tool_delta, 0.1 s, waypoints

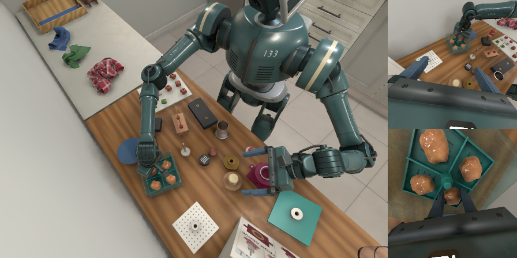R -239 832 257, -16 99 -2, -44 -9 -89, 38. L 118 598 172, -83 56 6, 14 10 99, 110. Base. Camera 866, -6 88 48, 100 7 0

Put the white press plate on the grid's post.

R500500496 L502498500 B500500500
